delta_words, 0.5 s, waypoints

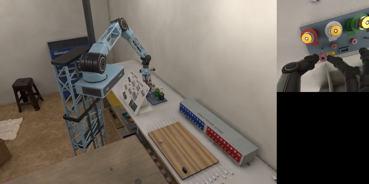R 55 1029 1836, 0 100 -1, 15 -1 -99, 19, tips 0 -22 176, 30 106 171, 0 20 178, -30 105 171. Base. Camera 1156, -1 53 85, 100 2 0

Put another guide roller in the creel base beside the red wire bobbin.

R down 47 away 2 tipaway 1 close 14t500504498i500500500m500493498r500500500 B500500500
